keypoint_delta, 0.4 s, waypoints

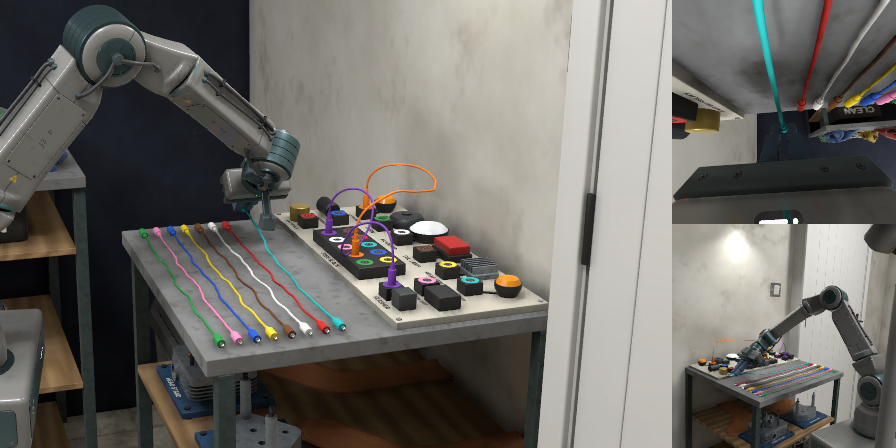R -156 558 1923, -29 58 76, -93 0 -36, 11. Base. Camera 606, 1 29 96, 100 -2 0

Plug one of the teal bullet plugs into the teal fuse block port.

R522376539518569422538569429 B500500500
